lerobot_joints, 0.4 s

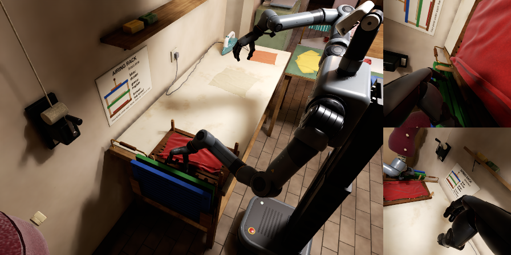R joints 91 109 -81 133 104 -49 8, 500 -258 1261, 0 0 -100, 81 58 0, 40, tips 17 19 124, 26 75 125, 6 75 125, -15 75 121. L joints 14 32 -35 86 -17 -69 42, 590 327 914, 0 54 -84, -99 -11 -6, 71, tips 17 13 122, 29 -105 124, 6 -44 75, -13 -40 67. Torso joints 812. Base. Camera 169 935 1885, 35 -64 -69, -88 -48 0
{"right_j1.pos": 90.7, "right_j2.pos": 109.1, "right_j3.pos": -81.0, "right_j4.pos": 132.9, "right_j5.pos": 104.3, "right_j6.pos": -48.9, "right_j7.pos": 8.4, "right_grip.pos": 42, "right_thumb_x.pos": 16.8, "right_thumb_y.pos": 18.7, "right_thumb_z.pos": 123.7, "right_index_x.pos": 26.1, "right_index_y.pos": 75.3, "right_index_z.pos": 124.6, "right_middle_x.pos": 5.6, "right_middle_y.pos": 74.9, "right_middle_z.pos": 125.0, "right_ring_x.pos": -15.1, "right_ring_y.pos": 75.5, "right_ring_z.pos": 121.1, "left_j1.pos": 13.8, "left_j2.pos": 32.0, "left_j3.pos": -35.4, "left_j4.pos": 86.4, "left_j5.pos": -16.9, "left_j6.pos": -69.4, "left_j7.pos": 42.1, "left_grip.pos": 74, "left_thumb_x.pos": 17.0, "left_thumb_y.pos": 12.9, "left_thumb_z.pos": 121.7, "left_index_x.pos": 29.0, "left_index_y.pos": -105.4, "left_index_z.pos": 123.7, "left_middle_x.pos": 5.6, "left_middle_y.pos": -43.6, "left_middle_z.pos": 74.9, "left_ring_x.pos": -13.1, "left_ring_y.pos": -40.2, "left_ring_z.pos": 66.7, "t1.pos": 811.8, "forward.pos": 0.0, "left.pos": 0.0, "turn_left.pos": 0.0}

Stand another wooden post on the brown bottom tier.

{"right_j1.pos": 90.7, "right_j2.pos": 109.0, "right_j3.pos": -81.0, "right_j4.pos": 132.9, "right_j5.pos": 104.4, "right_j6.pos": -48.9, "right_j7.pos": 8.4, "right_grip.pos": 42, "right_thumb_x.pos": 16.9, "right_thumb_y.pos": 18.6, "right_thumb_z.pos": 123.7, "right_index_x.pos": 26.1, "right_index_y.pos": 75.4, "right_index_z.pos": 125.0, "right_middle_x.pos": 5.6, "right_middle_y.pos": 75.0, "right_middle_z.pos": 125.0, "right_ring_x.pos": -15.2, "right_ring_y.pos": 75.0, "right_ring_z.pos": 121.1, "left_j1.pos": 15.8, "left_j2.pos": 31.4, "left_j3.pos": -33.2, "left_j4.pos": 85.8, "left_j5.pos": -12.4, "left_j6.pos": -68.2, "left_j7.pos": 40.4, "left_grip.pos": 74, "left_thumb_x.pos": 16.6, "left_thumb_y.pos": 13.3, "left_thumb_z.pos": 121.7, "left_index_x.pos": 29.1, "left_index_y.pos": -104.7, "left_index_z.pos": 123.9, "left_middle_x.pos": 5.6, "left_middle_y.pos": -43.7, "left_middle_z.pos": 74.4, "left_ring_x.pos": -13.3, "left_ring_y.pos": -40.3, "left_ring_z.pos": 66.4, "t1.pos": 811.8, "forward.pos": 0.0, "left.pos": 0.0, "turn_left.pos": 0.0}
